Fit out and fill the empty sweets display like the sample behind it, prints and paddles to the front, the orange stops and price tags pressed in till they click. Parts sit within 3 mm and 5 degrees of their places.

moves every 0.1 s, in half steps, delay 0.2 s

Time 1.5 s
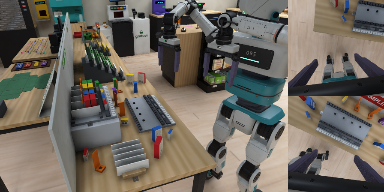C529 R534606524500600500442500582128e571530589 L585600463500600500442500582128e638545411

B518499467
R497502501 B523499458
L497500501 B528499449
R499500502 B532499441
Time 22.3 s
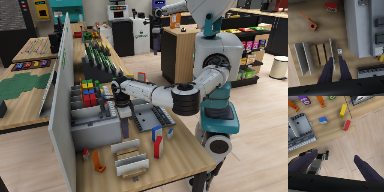C529 R523606604500600500522500598128e596530620 L476656430500600501469499595020e532578382

hold
L499500502
hold
hold
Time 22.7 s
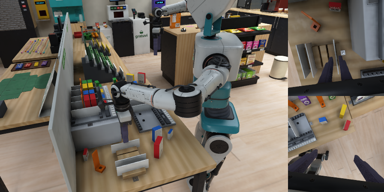C529 R523606604500600500522500598128e596530620 L475658428500600500469500595020e533579381

L502524501
L501546503
L500548500
L500536500500502500480
L502520501
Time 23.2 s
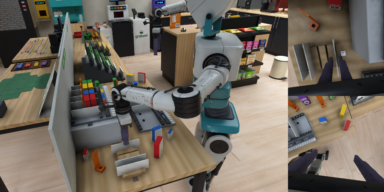C529 R523606604500600500522500598128e596530620 L475663429500600500469500595020e532580382

L500506500500500500500
L500500500
hold
hold
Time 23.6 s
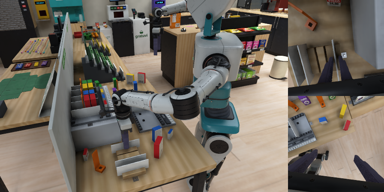C529 R523606604500600500522500598128e595530620 L475668428500600500470500595020e532582382

hold
hold
L500494500
L501468503
L506438511
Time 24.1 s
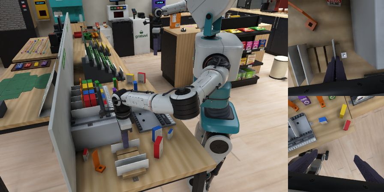C529 R523606604500600500522500598128e595530620 L475668428500600500470500595003e532582382

L524430539
L544440568e490480508
L557462592e476478520
L564482606
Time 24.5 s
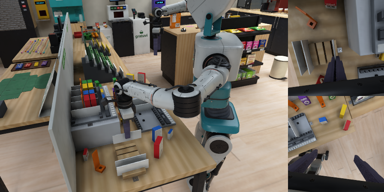C529 R523606604500600500522500598128e595530620 L479655434499600500469500595003e532579381

L567492609
L566496611
L558498616
L547498620e431488585
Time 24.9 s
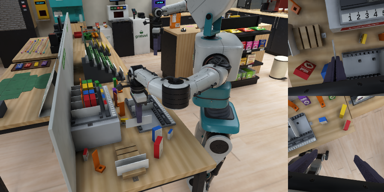C529 R523606604500600500522500598128e596530620 L493651457499600499470500595003e525576388

L532498624e432486603
L517498628e438490619
L499496629e449498624
L485494627e462500619
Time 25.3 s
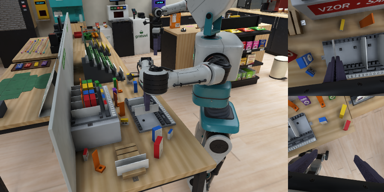C529 R523607604500600500522500598128e595530620 L502651484500600499470501595003e510573407

L470496625e474500616
L458498622e485502616
L450498620
L447502619
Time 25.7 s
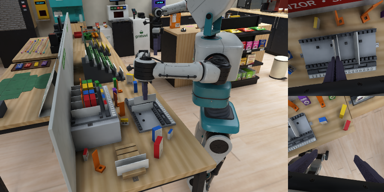C529 R523606604500600500522500598128e595530620 L498650512501600499469501595003e501573435

L445516611
L451534599
L465550568
L479556532
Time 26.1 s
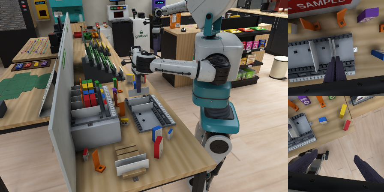C529 R523606604500600500522500598128e595530620 L488652538501600499469501595003e502576462

L488536508
L494512499
hold
hold
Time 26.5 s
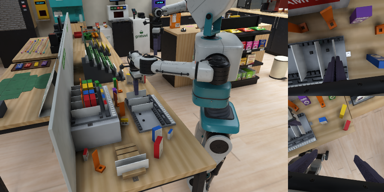C529 R523606604500600500522500598128e596530620 L484661545500600500469500595003e505583473

L497508497
L497514497
L498518499e501502503
L500520500
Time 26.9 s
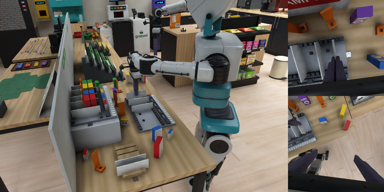C529 R523606604500600500522500598128e596530620 L484662545500600500470500595003e505584473

L500520500
L498522499
L498512499
hold
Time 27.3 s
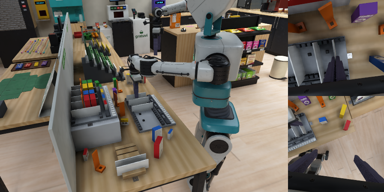C529 R523606604500600500522500598128e595530620 L484666544500600500470500595003e505585474

hold
hold
L500500500500500500500
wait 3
L500500500500500500511
hold
hold
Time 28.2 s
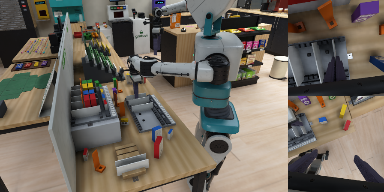C529 R523606604500600500522500598128e595530620 L484667545500600500470500595003e505586473

hold
L500488500
L498456499
L498432490
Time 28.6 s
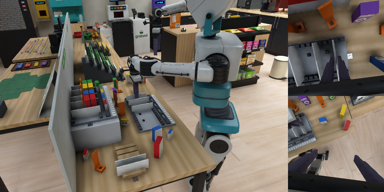C529 R523606604500600500522500598128e595530620 L484667544500600500470500595014e505586473

L501436468
L500454436498500499506
L498476403e478476402
L498492378e482480378
